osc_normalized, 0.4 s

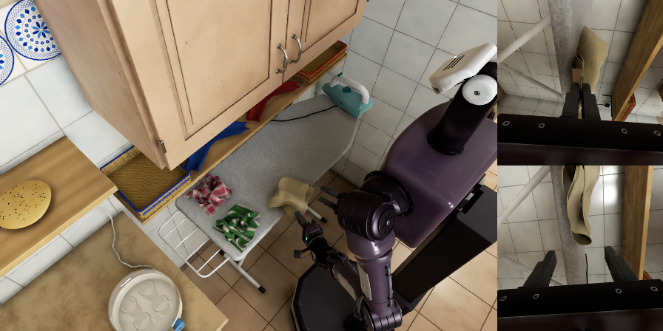R 331 -62 892, 98 20 -5, 5 0 100, 70. L 331 90 900, 95 -29 -14, 13 -5 99, 4. Base. Camera -28 653 2140, 44 -38 -81, -67 -74 -2

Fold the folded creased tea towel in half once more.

[0.192, 0.076, -0.002, -0.009, 0.015, -0.014, -0.05, 0.001, 0.000, 0.000, 0.000, 0.000, 0.000, 0.99, 0.000, 0.000, 0.000]
